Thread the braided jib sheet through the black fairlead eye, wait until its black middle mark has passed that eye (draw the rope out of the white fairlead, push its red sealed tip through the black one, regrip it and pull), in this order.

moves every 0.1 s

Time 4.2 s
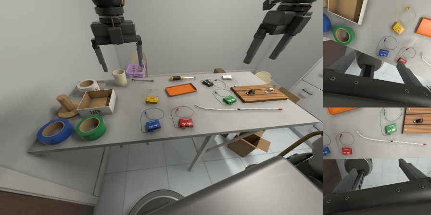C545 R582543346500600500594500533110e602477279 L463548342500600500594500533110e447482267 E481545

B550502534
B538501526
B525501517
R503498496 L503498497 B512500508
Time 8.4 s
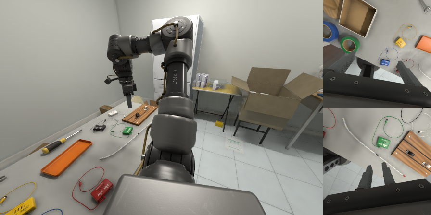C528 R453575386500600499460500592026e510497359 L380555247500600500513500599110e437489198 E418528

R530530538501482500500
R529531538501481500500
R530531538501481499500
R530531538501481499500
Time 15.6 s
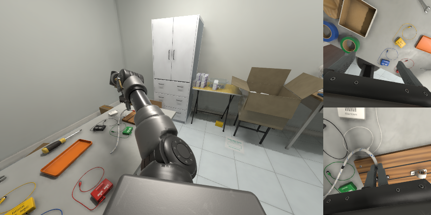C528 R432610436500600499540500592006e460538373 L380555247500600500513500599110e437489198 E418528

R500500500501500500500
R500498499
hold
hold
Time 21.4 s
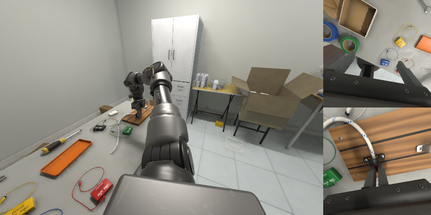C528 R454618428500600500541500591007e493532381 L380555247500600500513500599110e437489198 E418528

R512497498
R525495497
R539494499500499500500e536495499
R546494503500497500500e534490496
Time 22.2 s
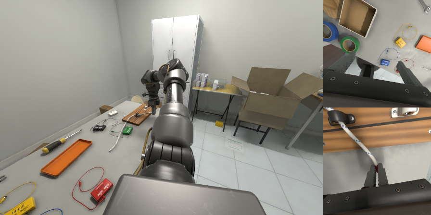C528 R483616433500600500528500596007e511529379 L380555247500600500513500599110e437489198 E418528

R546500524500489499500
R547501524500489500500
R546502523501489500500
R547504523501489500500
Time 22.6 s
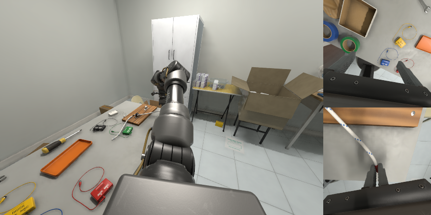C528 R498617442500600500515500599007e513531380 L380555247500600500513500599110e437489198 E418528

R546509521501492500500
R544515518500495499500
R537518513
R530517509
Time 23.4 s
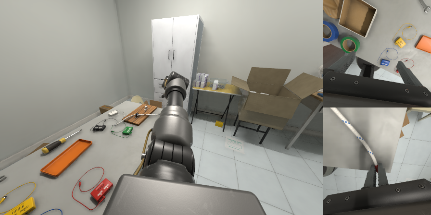C528 R519624450500600500507500600007e514542383 L380555247500600500513500599110e437489198 E418528

hold
hold
R500500499500500500538
hold
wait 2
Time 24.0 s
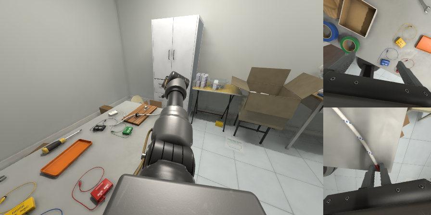C528 R519624450500600500507500600022e514542383 L380555247500600500513500599110e437489198 E418528

hold
hold
R500498500
R501491500
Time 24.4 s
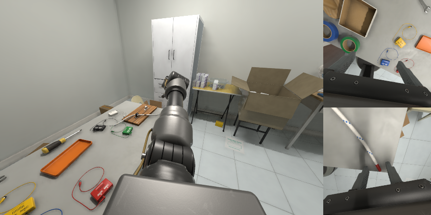C528 R519624450500600500507500600045e514542383 L380555247500600500513500599110e437489198 E418528

R501481500
R500470500
R499463499
R499458500
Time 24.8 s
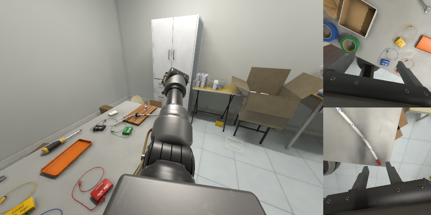C528 R519614450500600500507500600045e512537382 L380555247500600500513500599110e437489198 E418528

R500459499
R500464500
R500473500
R500485500
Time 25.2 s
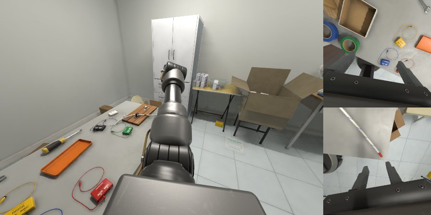C528 R519602450500600500507500600045e509530380 L380555247500600500513500599110e437489198 E418528

hold
hold
hold
hold
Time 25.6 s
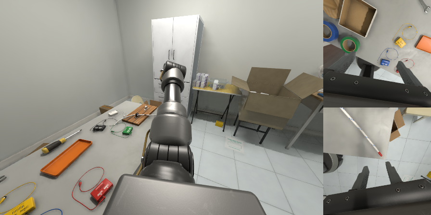C528 R519599450500600500507500600045e509530380 L380555247500600500513500599110e437489198 E418528

hold
hold
hold
hold
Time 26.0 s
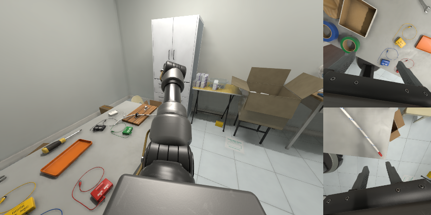C528 R519599450500600500507500600045e509530380 L380555247500600500513500599110e437489198 E418528

hold
hold
hold
hold
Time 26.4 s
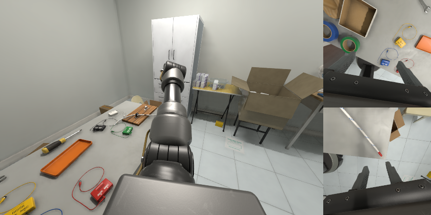C528 R519599450500600500507500600045e509530380 L380555247500600500513500599110e437489198 E418528

hold
hold
hold
hold
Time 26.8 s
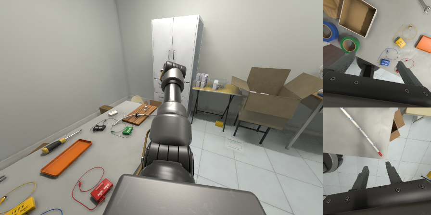C528 R519599450500600500507500600045e509530380 L380555247500600500513500599110e437489198 E418528

done
